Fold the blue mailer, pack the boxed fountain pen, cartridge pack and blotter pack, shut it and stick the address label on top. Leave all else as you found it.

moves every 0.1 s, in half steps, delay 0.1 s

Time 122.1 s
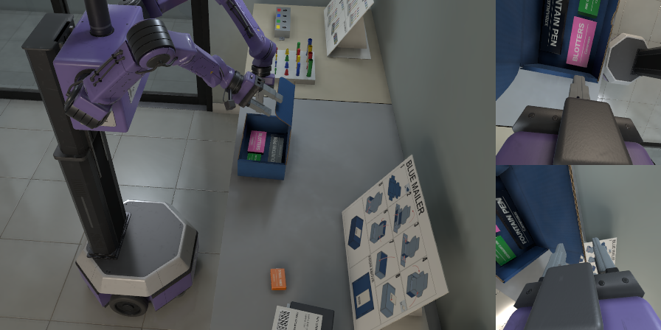C545 R524730540584554491553416494053e446647491 L515769585496594466401500511000e467684662

R469480428518490554500e450512365 L543356547
R489500393527486565488e459550333 L554360552500500500508
R502514373531484574500e470582327 L567376549
R507520370534484575481e482600350 L580396543500500500506
R520528387534484572500e509602396 L600432530
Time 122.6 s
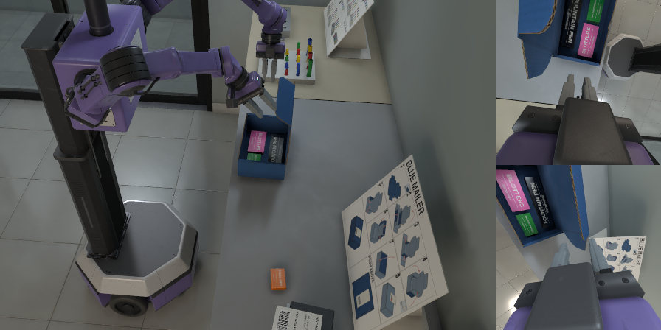C545 R519726525558582504582443490033e436649467 L524743594497594466401501510025e462676665

R536538408535486569491e538596444 L616466518
R563552430536490571500e575594493 L596492508
R582564446537492569500 L562502503
R571556464531494554500 L528504501
R542534483
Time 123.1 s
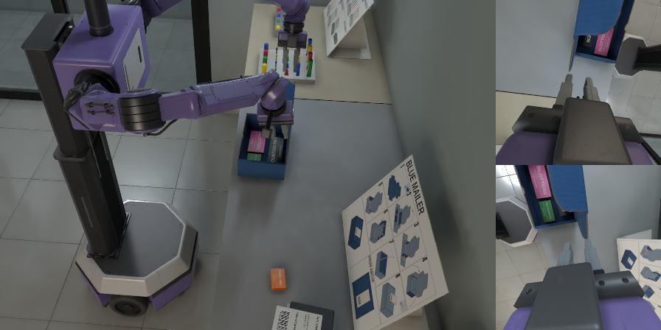C545 R529735509514595528599489489025e444668456 L541737597496594465401500510024e469677655

hold
hold
hold
hold
hold
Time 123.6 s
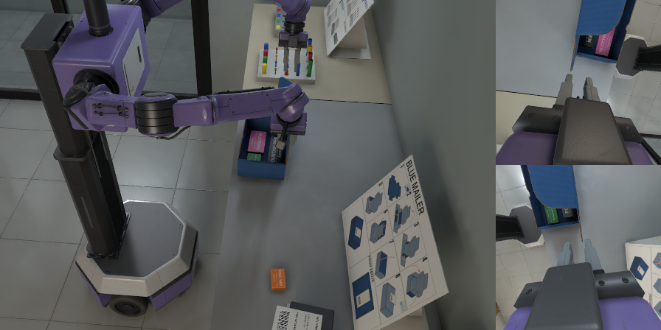C545 R532737508505594534599499490025e452674460 L541737597497594465401501510024e469677655

hold
hold
R499500498
hold
hold
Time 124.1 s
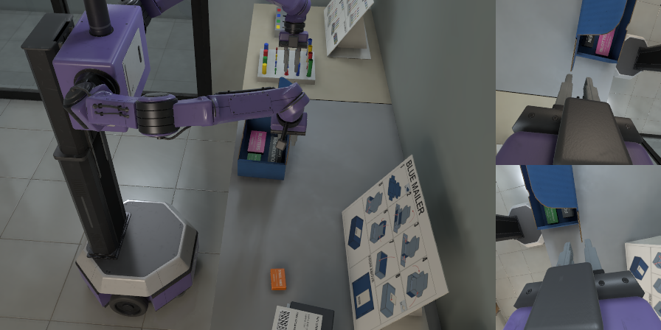C545 R532737508505594534599499489025e451674460 L541737597497594465401501510024e469677655

R502500499
hold
hold
hold
L511504492502502503500
R500504500500500500497 L520514480502504506497
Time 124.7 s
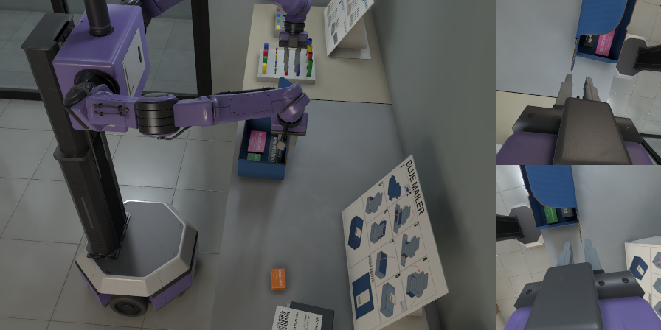C545 R532737507505594534599499489025e452674460 L541737597497594466401500510024e469677654

R501518504500502503500 L518540467
R505536506501502504497 L508562461
R507550512502504506500 L500558470500502503497
R506552515502504506497 L495538484500496500500
R504540512501502504500 L481514494500466497497
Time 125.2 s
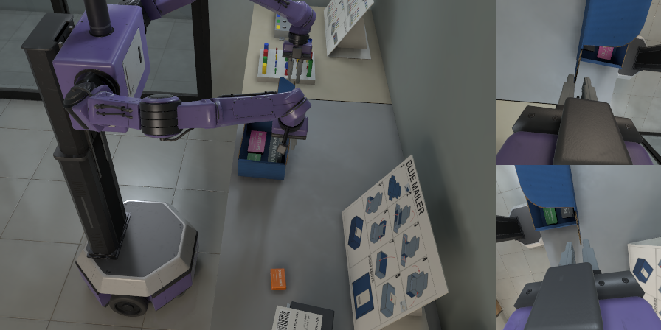C545 R533743508503594534599501488015e453676461 L543745591493594466401497512018e473681648

R502522506500502503497 L463504498500436493500e460460560
Re505524494 L463500501498436494497
R498500501500500500497e501540482 L472498499
R498500501e501556474 L487498500499482498497
R502502499500500500497e498562474
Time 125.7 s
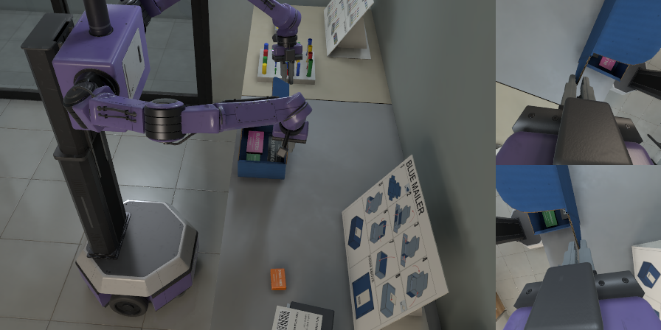C545 R533746510502594534599503488009e455682460 L538746591507594466402500482009e468676656

Re503564480 L502502499501498502497
Re500564483 L499500498
Re500566487
Re500568490 L498500501500500500500
Re501566494
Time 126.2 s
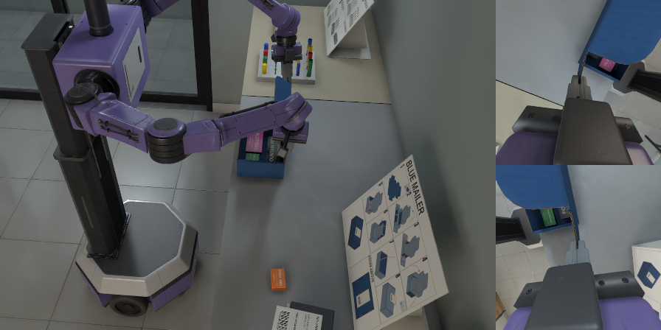C545 R533746510502594534599503488003e455692458 L538746591506594466402500481004e468676656

R488500501500526497497 L486502495500470497496
R470502507498560494500 L463502488500428493500
R452502516498594491500e438492431 L443506478496390488500
R439502526500614490509e437480437 L432510466492372483500e440364450
R441504535503618488500e451478455 L434514462487378480500e439350393
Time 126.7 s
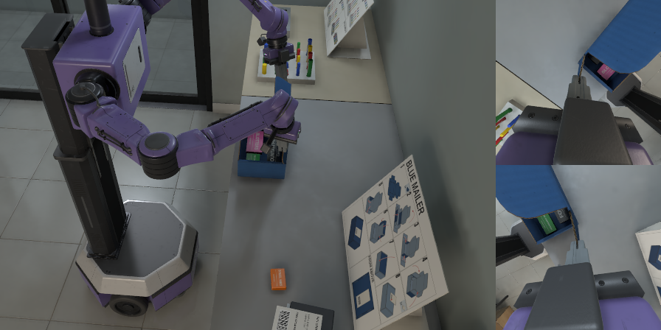C545 R529746511515594530591499458002e451698451 L533746589522593471415504448002e464669657

R447506540506610488509e471476474 L443518465484394479509
R455506544508600484509 L452518469484412479500e433374298
R461506542510588483500 L461518475484428479509e423406268
R468508537510572483500 L465522484486444481500e419444273
R474508532508560484500 L467524490488458484509e461478382
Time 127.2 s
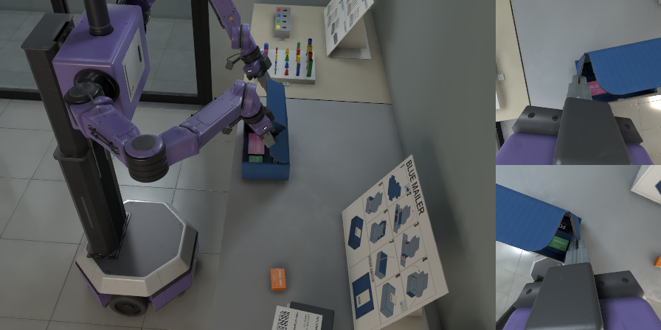C545 R519748518541590511538494408003e445694446 L524749582553584487468505405003e448640620

R480508527507550482500 L470524493489468486500e506504491
R483508528505546484509 L475520494488472484500e535518553
R483510530507546482509 L482520493488474481500e544524555
R476518531508552474500 L481524494488478474500
R469528528509556463500 L475530494489482466500e561550541
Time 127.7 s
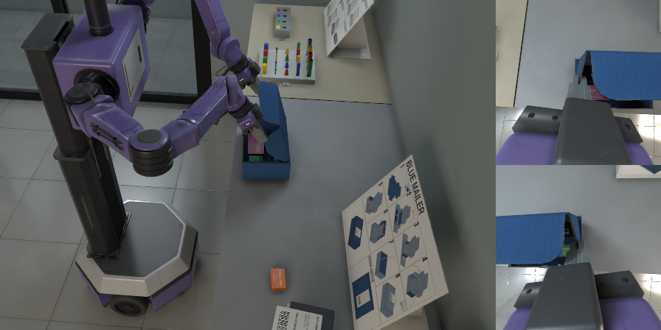C545 R516749523552585501509496401003e447693448 L519752581562578492486501401004e449641620

R466536525509548456500 L472536493489488458509e573566540
R467538522507534452500 L475540496489494456500e582582536
R469538516504518452500 L476540498489500456500e583594530
R470538510499508453500 L478540497490502457509e586614538
R472540506497502457500e512556513 L479540496491502459500e587646565
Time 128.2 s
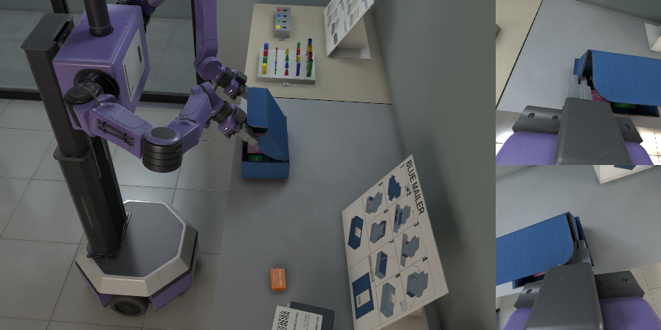C545 R510756526573568488483501401003e452695454 L514759581581559492492498400004e462652627

R476538505496500458500 L480540497493502460509e578674587
R479540506496500458500 L484536502494502462500e559674588
R480540507495498461500 L488530507498502467500e536652571
R484538505493498465500 L492522506499502476500e518604544
R486532501493496470500
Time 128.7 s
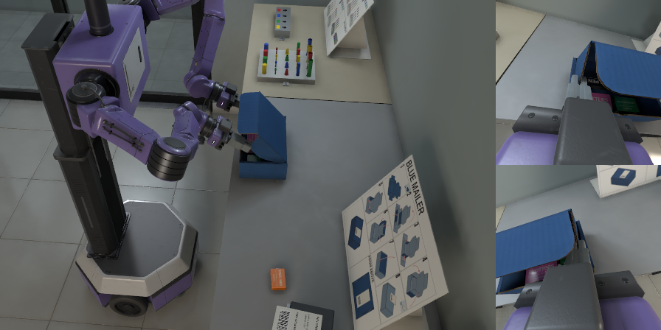C545 R505764527590542487484504401003e455708457 L511766581592537490490497401004e476685641

R492524499
R494514499497498490500
hold
hold
hold
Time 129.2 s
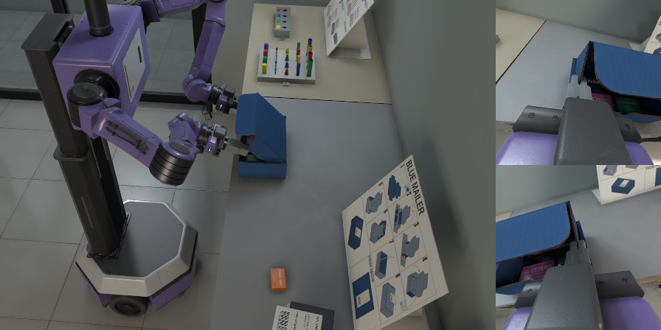C545 R504767527593534487485503401003e456712459 L511767581593534490490497401004e477688642

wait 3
L499500498
hold
hold
R500500500500500500506 L500502497500500500506e501508504
L499502496e500516510
L499504496e499522516
R500500500500500500515 Le498524514
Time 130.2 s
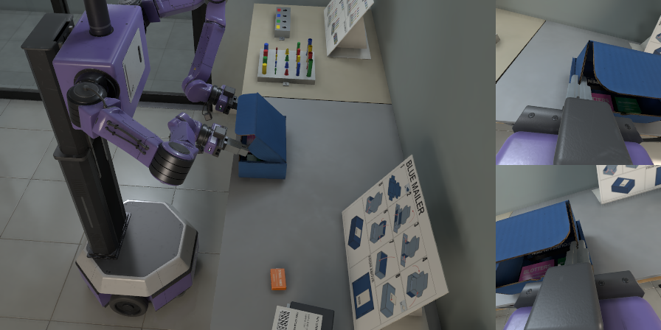C545 R504767527593534487485503401002e456712459 L511767580594534490490497401004e477689643

L500504497
hold
hold
R498498497499498498500
R480492490496490498500
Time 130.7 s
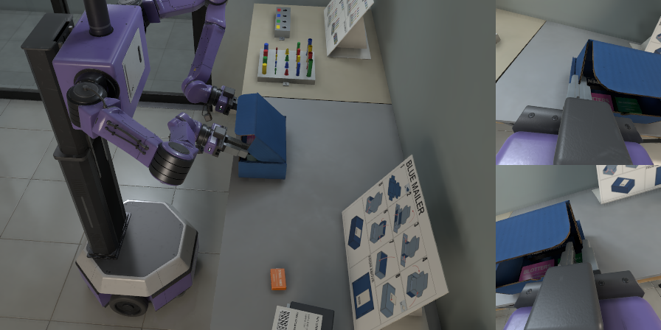C545 R504767527593534487485503401018e456712459 L510767580594533490491498400003e477692645

R465486477493482498500
R463486448493482498500
R480488420494486499500 L499500498498502501506
R511496409492490516500
R539500413488490537504
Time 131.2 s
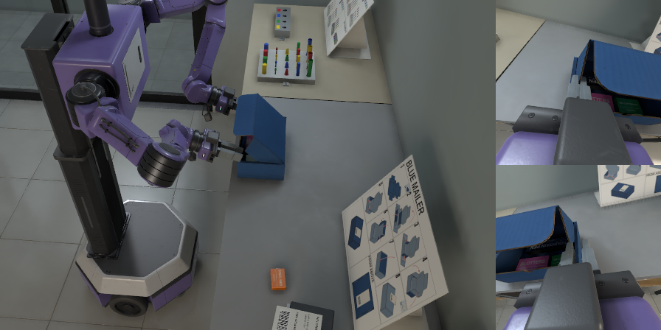C545 R499765519594533494494499400017e451706452 L511768580593534490490498401003e477692645

R558494431480484560500
R563484450475478574508
R552462479470464580500
R537442502470452580511
R526424521469444576500e482358556
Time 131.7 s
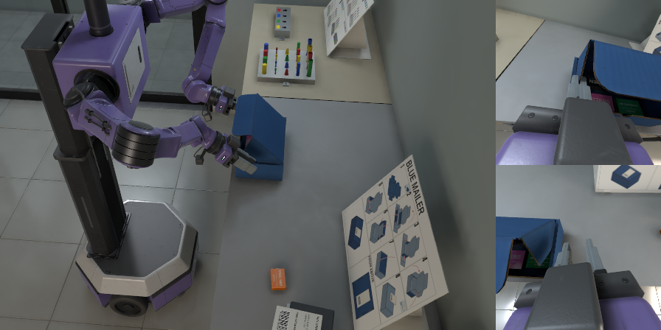C545 R509763507574567498511484402041e440683445 L511768580593534489490498401003e477692645

R519416528471440572511e492394556
R515412539470434570500e512434556
R511412547471428574510e536466561
R504426565475420576500e563490573
R498446587482412576510e585510589
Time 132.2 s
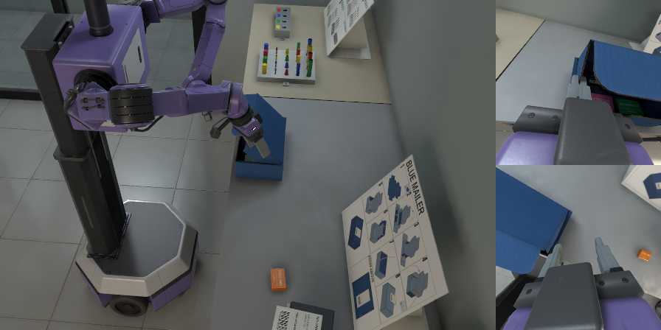C545 R513748512535594502556481420062e439663454 L511768580593534489490498401003e477692645

R493474613493406573500e601534604
R490502636502404569507e610558620
R487522645509406566500e607574635
R486532644511412562500e594586645
R476540618512428549500
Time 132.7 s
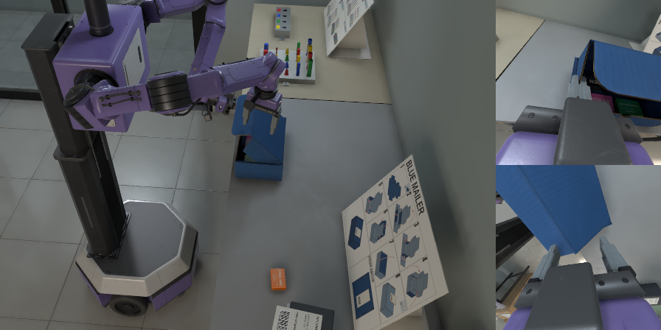C545 R512745536482598504595518473079e461672480 L510768580593534489490498401003e477692645

R466548581508452531500
R463544543505474516500
hold
hold
hold
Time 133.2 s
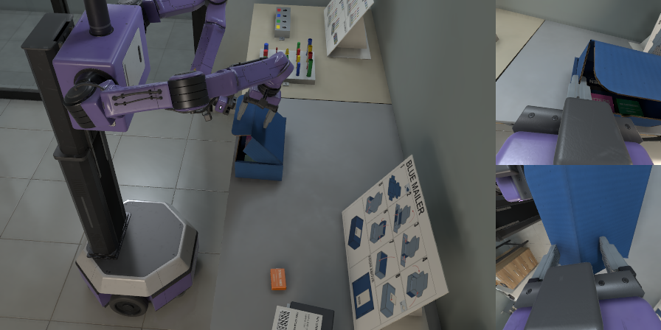C545 R507752547468595502594533495079e466679489 L510768580593534489490498401003e477692645

hold
hold
R498502501502502499500 L500500500500500500515
R492512499499506488500
R485520496498510477500 L494498499
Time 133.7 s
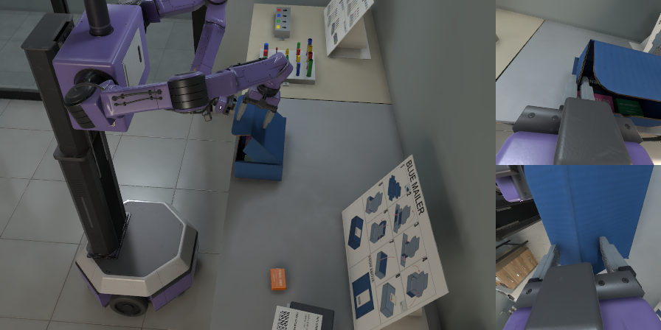C545 R507752547468595502595532495079e466679489 L510768580593534489490498401018e477692645

R484520495498510477500 L473490500502500499500e495524524
L449482506504500499500e491536537
L448482527505500496500
L466484551504500495500
L497490570504502499500
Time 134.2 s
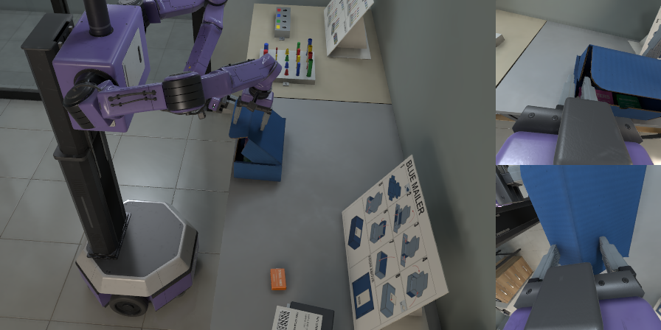C545 R505755546479598502597521490079e464676484 L504766582594534490489500401018e476695649

L523494578508504511500
L554500572517508535500
L574504562526512558500
L587506542527520575500e432354519
L586504521523528580497e440370493
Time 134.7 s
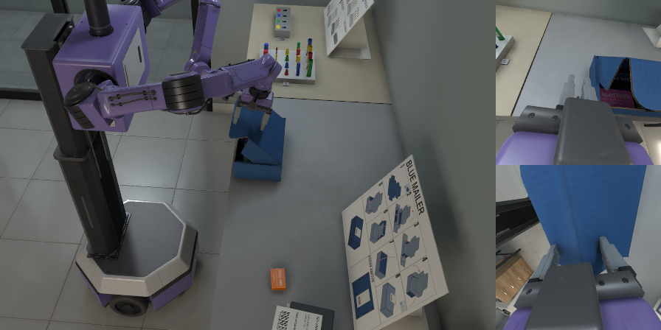C545 R505755546479598502597521490079e464676484 L511766595586550490485507401018e468680658

L568498501512528569500
L549494488503526550500
L535492483498520537500
L528498487498516531500
L523504488500516530500
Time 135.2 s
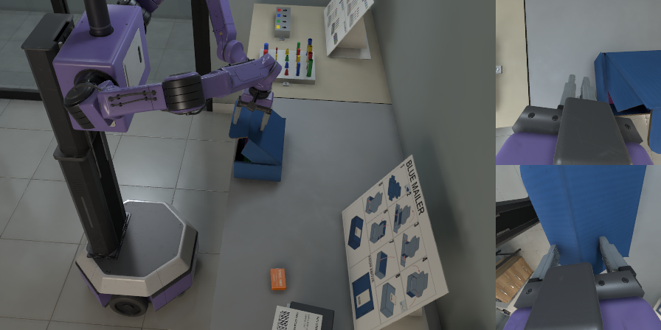C545 R505755546479598502597521490079e464676484 L523766596559579484466505406015e461661654

L519506488500516530500e493428325
L523496490e486436312
L521490492497508510500e485456354
Le489480418
Le494494469
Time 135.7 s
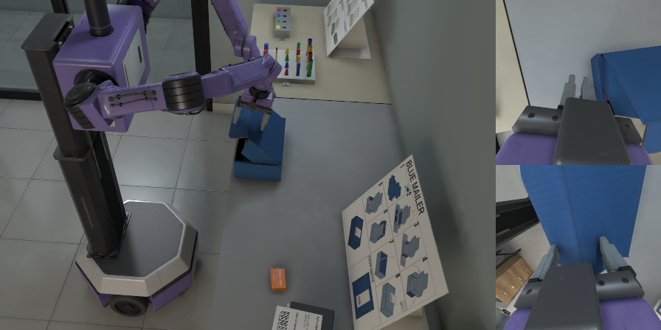C545 R505755546479598503597521490079e464676484 L527766594545587479458500409015e459649627

L501500502500500500495e500498493
L512502499500506510500e500502447
L529502488501516524500e506518398
L541502481501526542500e516540372
R500502500 L548504467502538556500e537572387
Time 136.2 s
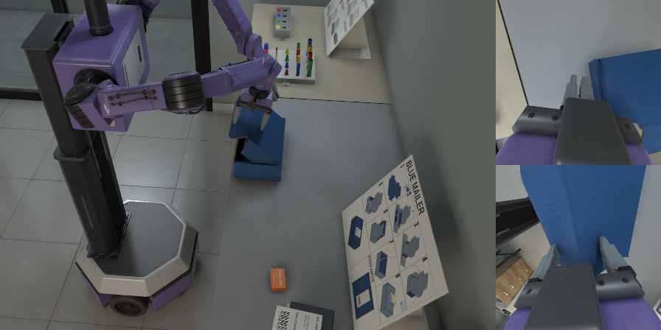C545 R505755546479598502597521489079e464676484 L531766592537589474452494412009e460651613

L555502446502550559491e560602430
L555502416495560546500
L546502388488564527500e560610473
L535504361478566507500
L525504341471564492500
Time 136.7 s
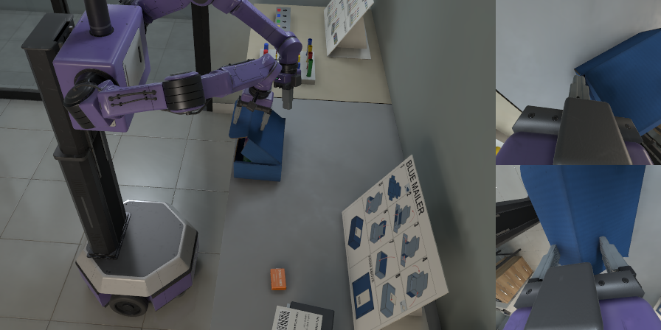C545 R505755546479598502597521489079e464676484 L540766579502594467430477432000e469666604

L516510345468558484500
L508518361471548484500
R500504500499500496500 L494538389478534487500
R502510499500500490500 L481560414486520491500
R506522498497500480500 L475562444e504534489
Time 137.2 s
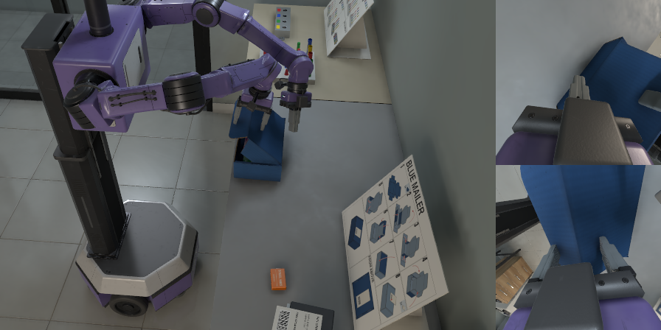C545 R505755546480598502597520489079e464676484 L542770553494588452411474463000e474682600

R513534498497500470500 L479544468
R520542497496500468500
R529546498498500474500
R533544498
R535540496
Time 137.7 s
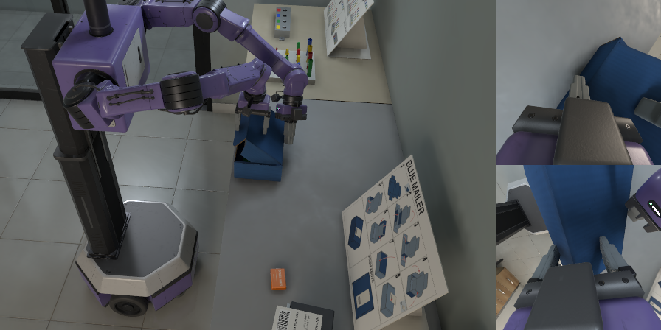C545 R508761546496600501599504489079e463675483 L539777548495587450409475466000e474686598

R528538497498500491500e509522506
R515536496497500482500e504510499
R504534499497500472500
R497532500498500467500
R496526501498500471500
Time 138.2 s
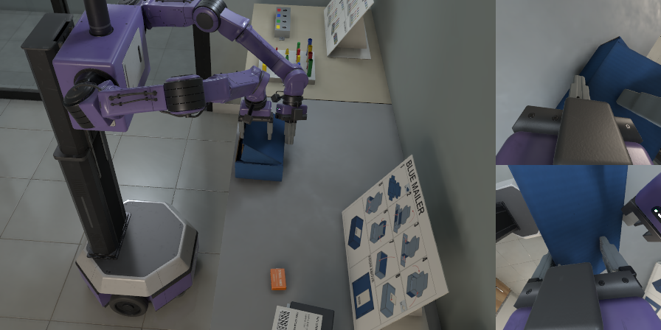C545 R511768546506600499599494489079e464678484 L539777548495587450409475466000e474686598

hold
R498510501
hold
hold
hold
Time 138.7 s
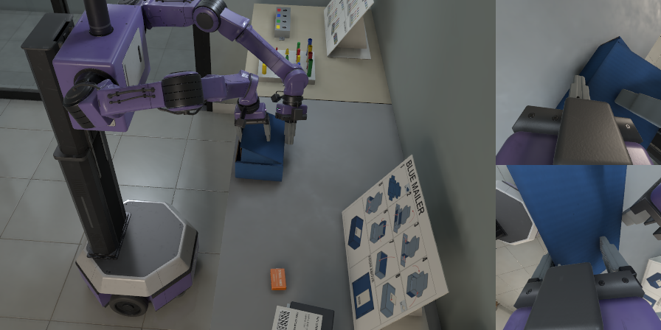C545 R511770546516599499598484489079e464675483 L539777548495587450409475466000e474686598

R496504498501498504506
R492506496500498510512
R489506496502500519500
R488506497502500523500
R488514497502500523500
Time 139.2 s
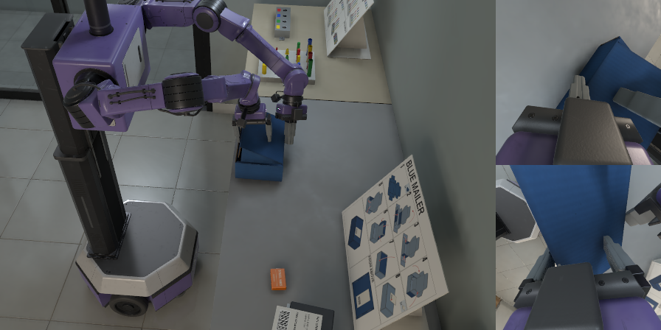C545 R510770546512599499599488490093e464676483 L539777548495586450409475466000e474686598

R486516498502500519500 L500494503
R480494503502500519500 L508464517
R468466507502500519500e495492494 L515432536502500499500
R436450511e485470486 L511420562504502499500
R407450513e477458480 L500426583508506497500
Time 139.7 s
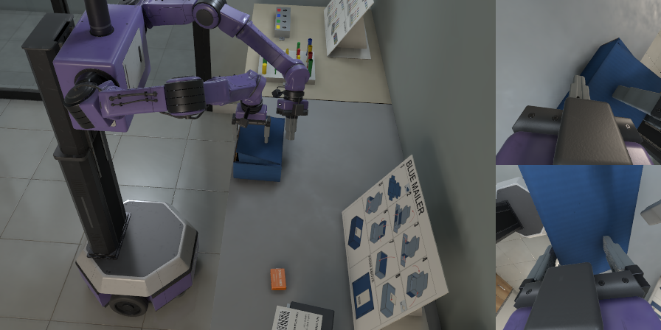C545 R506769546500600501599500490091e464678483 L540772550495587450409475466000e474683599

R398472512e478460481 L483450610516510495500e478428517
R413494511e486474488 L473466633521514492500
R442524506500500503500e499496498 L468478650526516491500
R467546502e509514506 L464484658527518492500e468434511
R484558502e513526510 L462486662527518492500e467442510
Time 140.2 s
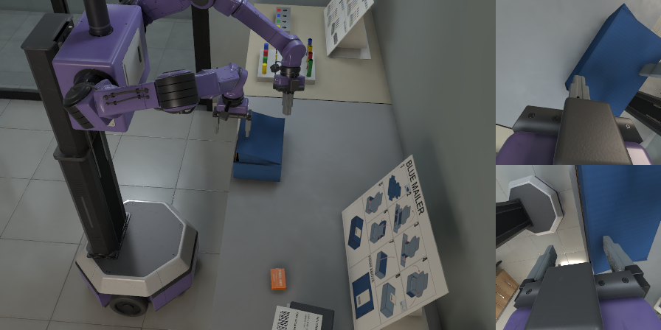C545 R491766548498600501599503490092e461672480 L537763573496592460406483470000e470668603

R491556502e513528510 L462486656527516492500e469450508
R493544500e512524509 L472488616521512494500e478462511
R496530501 L482492569e488478507
R497518500
hold
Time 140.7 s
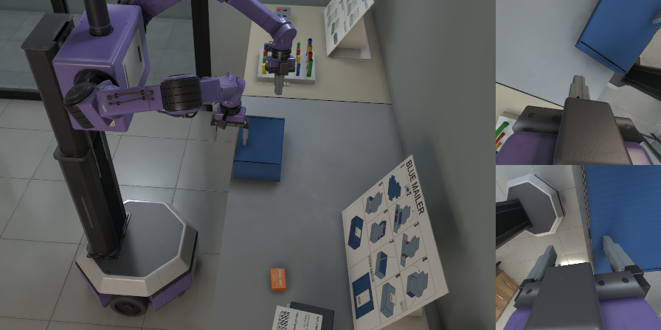C545 R489775548497600501599503490092e463676481 L531760596498596473403491477000e465659606

hold
hold
hold
R501466494
R502434486499502498500
R509424458498502494500e466456455 L500500500
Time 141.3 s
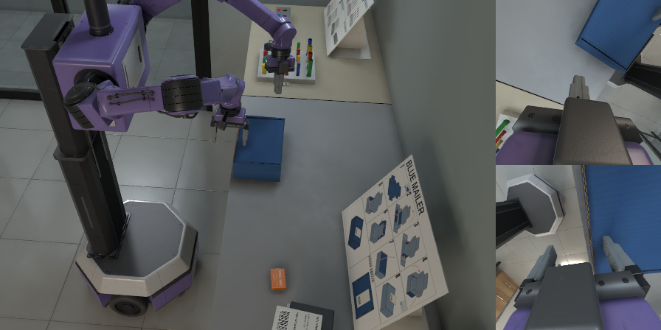C545 R489774548497600501599503490091e462674480 L531761597497597474403491477000e465659606

R515442426497502490500e458464434
R523468385497502482500e447480407
R529488353496504478500e435490391
R533498332496504475500e421500379
R533502325495504474500e413510378
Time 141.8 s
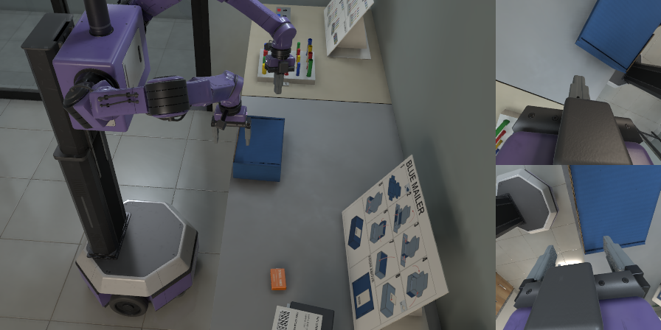C545 R492765533505600499599495488091e455670468 L531761597497597474403491477000e465659606

R533502322494504472500e402522381
R532502320494504472500e396536386
R534502319494504472500e390548395
R534502319494504472500e384556402
R534502319492504473500e379564413
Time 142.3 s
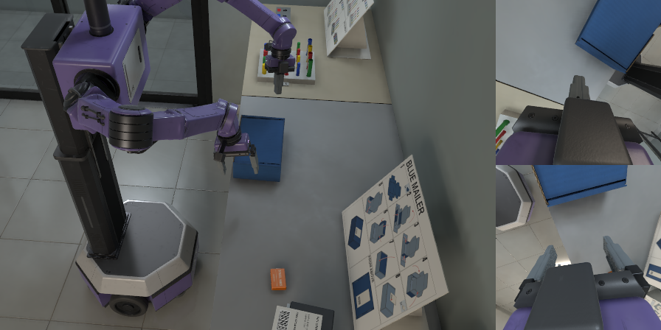C545 R500765496524597496596475486091e432676441 L531761597497597474403491477000e465659606

R534502319492504473500e383574428
R534502319492506473500e384584440
R534502316494506472500e393586455
R534502316494506472500
R533502315494504472500
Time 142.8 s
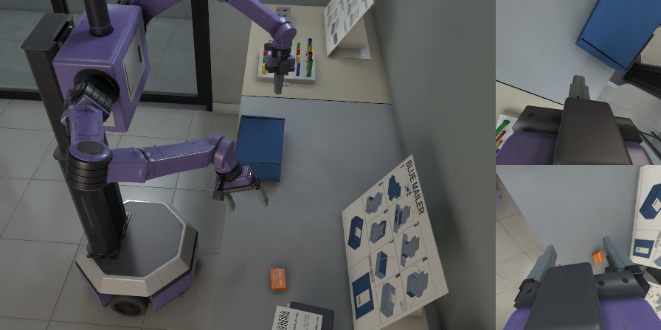C545 R506765466539592493590460485091e414688431 L531761597497597474403491477000e465659606

R534500316493504470500
R533500315493504470500
R533500315493506470500
R533500315494506472497
R533500315494506472500
